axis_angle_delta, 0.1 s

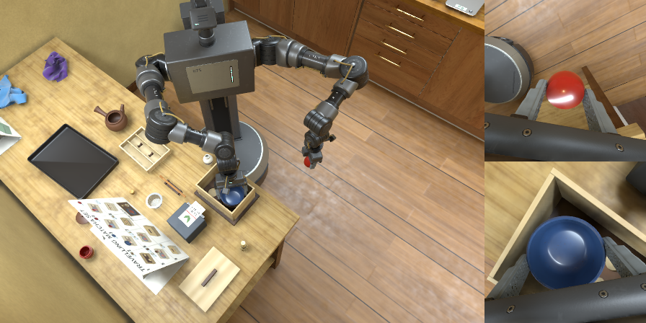R 585 -8 79, 24 -1 -97, -4 -100 0, 103. L 486 358 64, 0 0 -100, 100 2 0, 53. Base. Camera 1164 5 1453, -47 4 -88, 17 98 -5

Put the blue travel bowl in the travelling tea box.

right position: -0.1 0.0 -0.4; gripper: 9.9
left position: 0.0 0.0 0.0; gripper: 4.9
base: 0.0 0.0 0.0
